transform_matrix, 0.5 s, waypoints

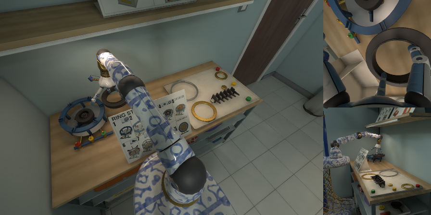R 659 148 968, -17 24 -95, 49 -82 -30, 142, tips 0 -109 127, 57 57 146, -55 57 146. Base. Camera 9 118 1600, 55 -28 -79, -46 -89 0
matrix: 0.853 0.493 -0.170 0.659 0.522 -0.818 0.244 0.148 -0.019 -0.297 -0.955 0.968; gripper: 0.142; thumb: 0.000 -0.109 0.127; index: 0.057 0.057 0.146; middle: -0.055 0.057 0.146
base: 0.000 0.000 0.000

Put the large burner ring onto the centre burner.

matrix: 0.853 0.497 -0.158 0.659 0.521 -0.823 0.227 0.147 -0.017 -0.276 -0.961 0.973; index: 0.124 0.060 0.087; middle: -0.124 0.059 0.087
base: 0.000 0.108 0.000
